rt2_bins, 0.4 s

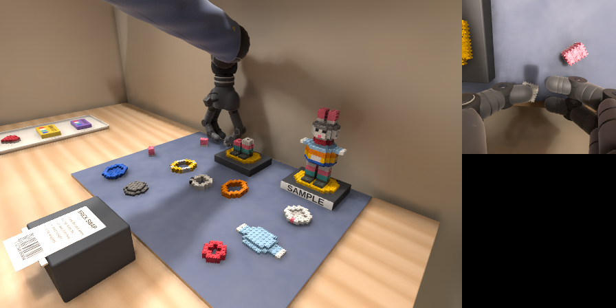R 994 -86 23, -1 -1 -100, -2 100 -1, 15, tips 0 -19 158, 15 18 160, -15 19 160. Base. Camera 417 -638 356, 67 60 -43, 68 -74 2

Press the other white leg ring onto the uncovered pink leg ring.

0 122 142 128 128 128 128 227 128 128 128 128 128 128 128 128 128 128 128 128
